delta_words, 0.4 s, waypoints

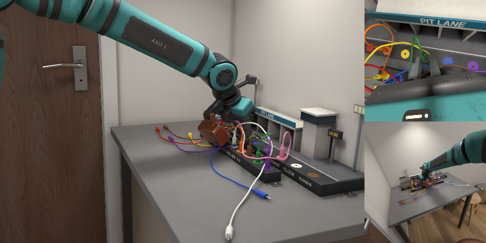R 189 291 1023, 43 82 38, 67 0 -75, 19. Camera 342, 0 25 97, 100 -1 0

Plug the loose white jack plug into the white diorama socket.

R left 55 up 102 near 70 tipnear 3 ccw 2 tipleft 3
